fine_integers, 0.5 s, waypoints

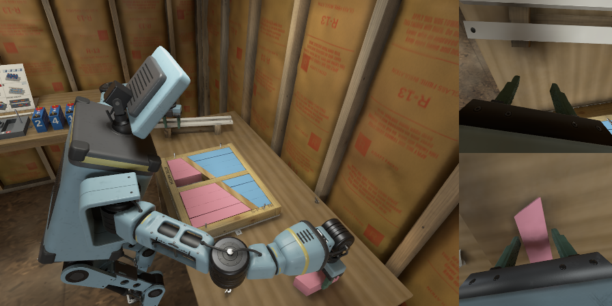R 596 -534 44, 0 0 -100, -1 100 0, 64. L 356 442 110, 0 0 -100, 91 -42 0, 63. Base. Camera 134 -809 843, 34 73 -59, 92 -40 4
59571,-53410,4444,229,-31373,-62,6350,35628,44202,10964,-26413,-16982,-61,6254,0,0,0

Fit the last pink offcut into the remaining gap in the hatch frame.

59564,-53408,4587,230,-31459,-61,4650,35626,44199,10958,-26412,-16981,-60,6254,9,-1,1
